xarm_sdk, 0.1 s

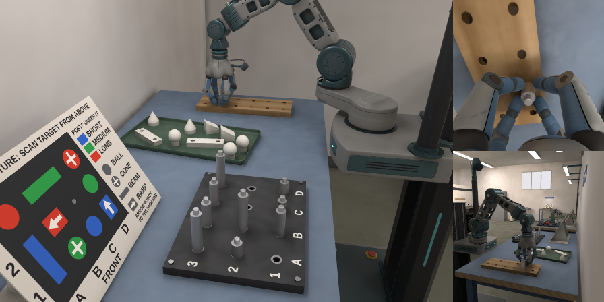R 580 -199 45, 0 0 -100, 81 58 0, 26, tips 0 -22 158, 23 0 157, 0 23 157, -24 0 158. Base. Camera 296 1174 571, 16 -87 -47, -98 -18 0
arm.set_servo_cartesian([579.6, -198.8, 44.7, -179.9, -0.3, 125.7])
arm.set_gripper_position(139)
arm.move_thumb(0.0, -21.9, 157.9)
arm.move_index(23.0, 0.0, 157.4)
arm.move_middle(0.0, 23.3, 157.4)
arm.move_ring(-23.5, 0.0, 157.7)
base.move(0.0, 0.0, 0.0)

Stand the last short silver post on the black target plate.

arm.set_servo_cartesian([579.5, -198.8, 45.0, -179.9, -0.3, 125.7])
arm.set_gripper_position(97)
arm.move_thumb(0.0, -15.9, 157.9)
arm.move_index(18.0, 0.0, 157.4)
arm.move_middle(0.0, 18.3, 157.4)
arm.move_ring(-17.5, 0.0, 157.7)
base.move(0.1, 0.0, 0.0)
